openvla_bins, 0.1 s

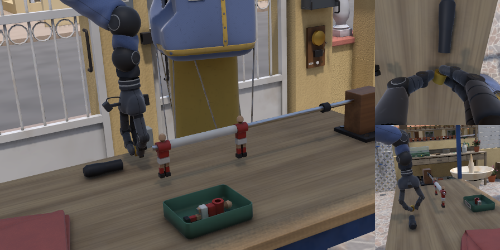R -142 69 1495, 10 96 27, -44 -20 88, 14, tips 0 -18 175, 15 12 174, -15 25 179. Camera 1378, -7 -95 -31

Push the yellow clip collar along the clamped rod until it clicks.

129 126 113 122 129 126 1 128 129 128 128 128 128 128 126 127
